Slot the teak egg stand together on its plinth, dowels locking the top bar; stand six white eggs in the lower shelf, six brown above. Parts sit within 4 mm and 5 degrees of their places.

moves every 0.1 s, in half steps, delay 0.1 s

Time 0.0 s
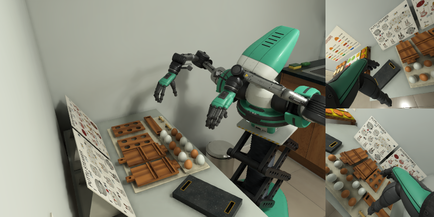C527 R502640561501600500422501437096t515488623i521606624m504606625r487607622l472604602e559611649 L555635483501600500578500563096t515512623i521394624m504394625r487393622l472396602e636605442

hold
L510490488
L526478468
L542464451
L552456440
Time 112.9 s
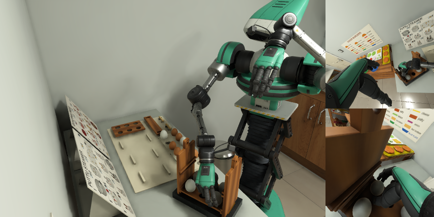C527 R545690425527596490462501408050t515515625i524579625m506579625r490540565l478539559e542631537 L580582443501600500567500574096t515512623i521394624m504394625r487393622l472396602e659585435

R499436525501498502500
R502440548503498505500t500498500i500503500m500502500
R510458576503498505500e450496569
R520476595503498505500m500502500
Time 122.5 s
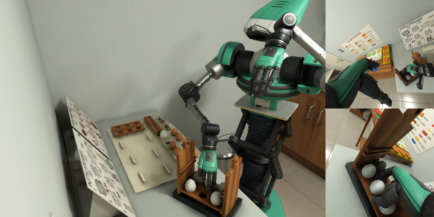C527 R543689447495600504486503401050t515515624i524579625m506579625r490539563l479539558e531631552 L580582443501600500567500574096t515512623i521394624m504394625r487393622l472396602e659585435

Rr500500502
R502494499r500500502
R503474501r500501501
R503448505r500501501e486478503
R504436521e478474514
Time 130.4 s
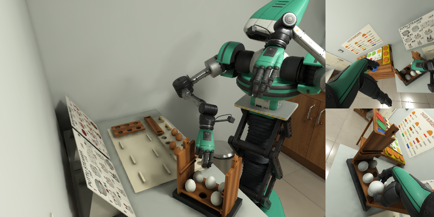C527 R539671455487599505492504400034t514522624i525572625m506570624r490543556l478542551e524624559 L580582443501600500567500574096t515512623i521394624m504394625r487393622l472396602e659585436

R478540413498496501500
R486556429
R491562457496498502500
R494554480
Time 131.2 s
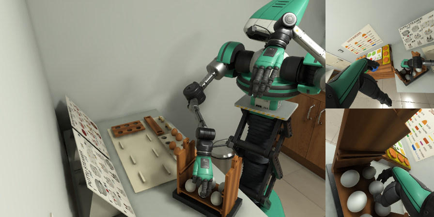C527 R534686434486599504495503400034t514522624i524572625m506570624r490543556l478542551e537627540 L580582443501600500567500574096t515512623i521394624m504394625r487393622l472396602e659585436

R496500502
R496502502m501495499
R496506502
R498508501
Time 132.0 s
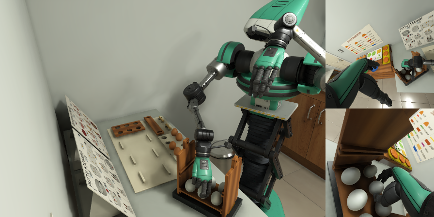C527 R533688434486599503500503400034t514523624i524572625m506570625r490543556l478542551e537628540 L580582443501600500567500574096t515512623i521394624m504394625r487393622l472396602e659585435

R500504500500514500500
R500504500500496500500
hold
Rt503512498i498493499m500496499
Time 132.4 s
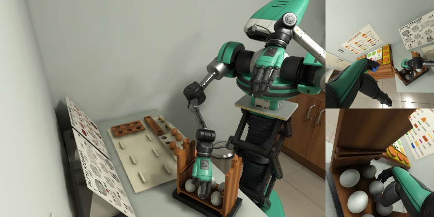C527 R534688434486599504493503400034t513523624i524572625m507570625r490543556l478542551e537627540 L580582444501600500567500574096t515512623i521394624m504394625r487393622l472396602e659585435

Rt500504500i499497500m500499500
Rt499500500i500501500m500501500
Rt499499500
Rt500499500i500502500m500502500
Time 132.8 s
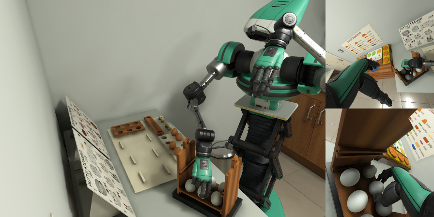C527 R533688434486599504495503400036t513521624i524573626m506571625r490543556l478542551e536627540 L580582443501600500567500574096t515512623i521394624m504394625r487393622l472396602e659585435

Rt500498500i500502500m500503500
Rt500495500i500506500m500507500r500499501l500499501
R501500502500498500500t501494500i500505500r500499502l500500503
Rt502496500i500503500r500498506l501498505
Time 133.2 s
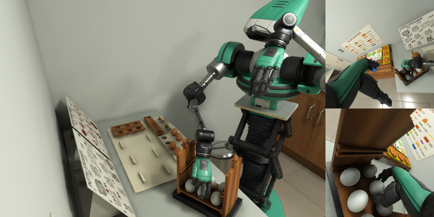C527 R533689434486599504495503400042t513518624i524576626m506575625r490543556l478542551e536627540 L580582443501600500567500574096t515512623i521394624m504394625r487393622l472396602e659585435

R500498500r500499504l500499503
Rt501500500r500497504l501498504
Rr500498504
Rl501499503
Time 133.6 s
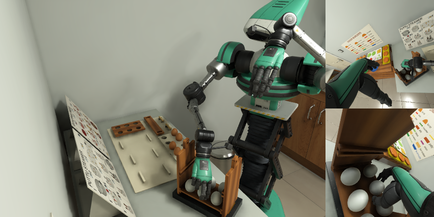C527 R533689434486599504495503400050t515515624i524579626m506579625r490540562l479539557e536627540 L580582443501600500567500574096t515512623i521394624m504394625r487393622l472396602e659585435

hold
Rr500501501
R501494502i499500500r500501501
R501472502500502500500r500501501
R504448507500506500500
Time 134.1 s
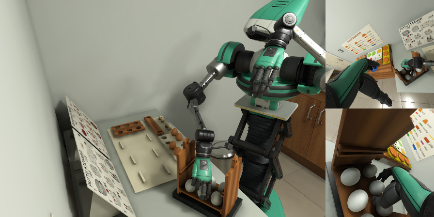C527 R533688434486599504495503400049t515515624i524579626m506579625r490540565l479539559e536627540 L580582443501600500567500574096t515512623i521394624m504394625r487393622l472396602e659585435

R510438524498514501500
R518444545498522501500
R527460569497528499500
R533474591496532500500e468508568
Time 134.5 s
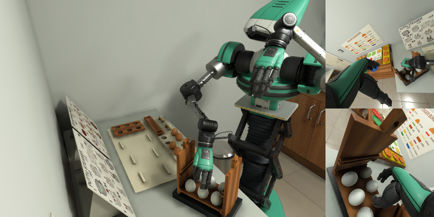C527 R535677439486599504486502401049t515515624i523579625m506579625r490540566l479539559e532625545 L580582443501600500567500574096t515512623i521394624m504394625r487393622l472396602e659585435

R533486604496534500500
R532494607497534499500
R526500608497536499500
R515502609497538499500
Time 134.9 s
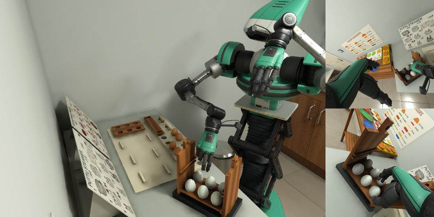C527 R542673459487599503463498407049t515515624i523579625m506579625r490540566l479539559e526628560 L580582443501600500567500574096t515512623i521394624m504394625r487393622l472396602e659585436

R495504608496542500500
R473504606496544500500e489498575
R452506599496546500500e489488575
R437506593497546499500
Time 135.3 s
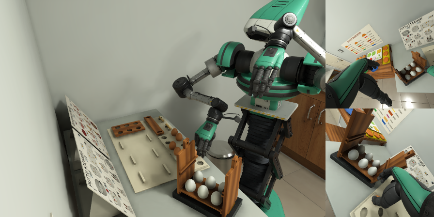C527 R541673481488599502438494422049t515515624i523579625m506579625r490540566l479539559e524630577 L580582443501600500567500574096t515512623i521394624m504394625r487393622l472396602e659585435

R428504587496546500500
R424506584496544500500
R423506582496544500500
R422504580496544500500e500466561
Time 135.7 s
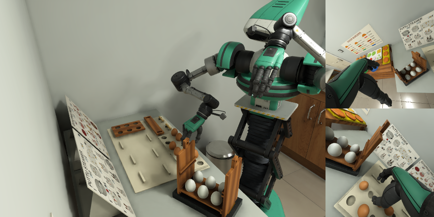C527 R527674499489599501416491446049t515515624i523579625m506579625r490540566l479539559e522626593 L580582443501600500567500574096t515512623i521394624m504394625r487393622l472396602e659585435

R421504579494546501500e500462556
R421504579494546501500
R421504579496544500500
R421504579496544500500
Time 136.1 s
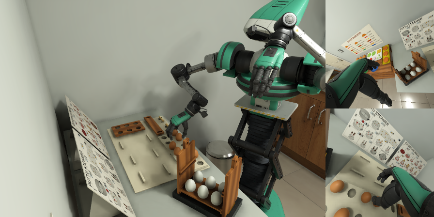C527 R508675518489599500402489481049t515515624i523579625m506579625r490540566l479539559e523617608 L580582443501600500567500574096t515512623i521394624m504394625r487393622l472396602e659585435

R422504576494544501500
R422504576494544501500
R421504579494544501500
R421502579494544501500
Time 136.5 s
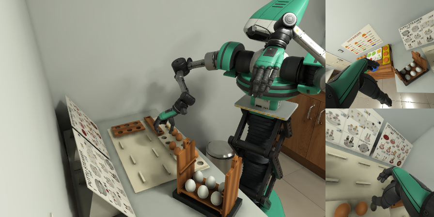C527 R494676532489599500401489509049t515515624i523579625m506579625r490540566l479539559e524612614 L580582443501600500567500574096t515512623i521394624m504394625r487393622l472396602e659585435

R421504579496542500500
R420504577496542500500
R422504576494542501500
R423502578494542501500
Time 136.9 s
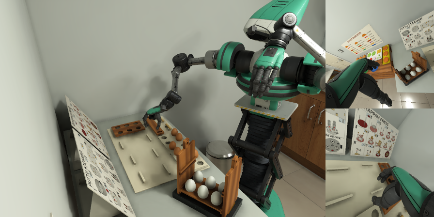C527 R476677549489599499409490540049t515515624i523579625m506579625r490540566l479539559e525607619 L580582443501600500567500574096t515512623i521394624m504394625r487393622l472396602e659585435

R423504578496540500500
R420504577496538500500
R420506577494538501500
R421506579495538503500
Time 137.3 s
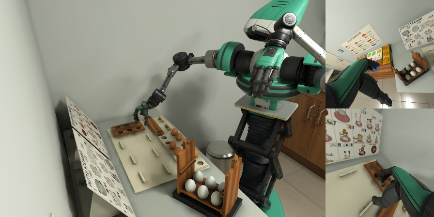C527 R460678565488599498424492565049t515515624i523579625m506579625r490540566l479539559e526605619 L580582443501600500567500574096t515512623i521394624m504394625r487393622l472396602e659585435

R422510576495536503500e490512480
R426516574496536500500
R431526567496534500500
R443540556496530502500
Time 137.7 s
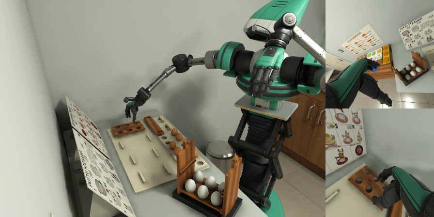C527 R441681583487599498448495585049t515515624i523579625m506579625r490540566l479539559e523610614 L580582443501600500567500574096t515512623i521394624m504394625r487393622l472396602e659585435

R464548534499522503500
R483550515499514503500
R496532502
R500510500500502500500
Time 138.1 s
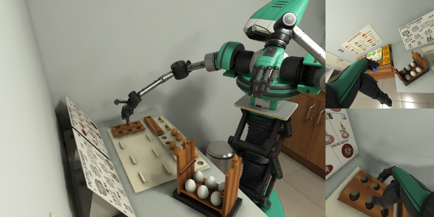C527 R435691589486599498460497592049t515515624i523579625m506579625r490540566l479539559e522617607 L580582443501600500567500574096t515512623i521394624m504394625r487393622l472396602e659585435

hold
hold
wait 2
Rt500498501i500503500
Rt500487501i500516498m500509500r500500506l500500502
